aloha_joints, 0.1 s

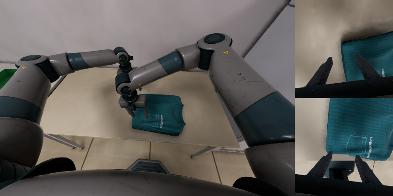R joints 93 -3 -107 109 -88 83 -67, 413 77 169, -1 -18 -98, -4 -98 18, 73. L joints 82 37 -90 98 88 -76 58, 622 143 170, -1 -19 -98, -4 -98 19, 73. Torso joints 754. Base. Head 5 52. Camera 131 9 712, 61 5 -79, 9 -100 0
[1.425, 0.638, -1.576, 1.707, 1.535, -1.333, 1.015, 0.57, 1.631, -0.045, -1.861, 1.901, -1.540, 1.443, -1.170, 0.57, 0.754, 0.000, 0.000, 0.000, 0.088, 0.908]

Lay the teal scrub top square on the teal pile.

[1.460, 0.650, -1.577, 1.740, 1.547, -1.381, 1.049, 0.64, 1.671, 0.046, -1.849, 2.002, -1.532, 1.417, -1.167, 0.63, 0.751, 0.000, 0.000, 0.000, 0.088, 0.908]
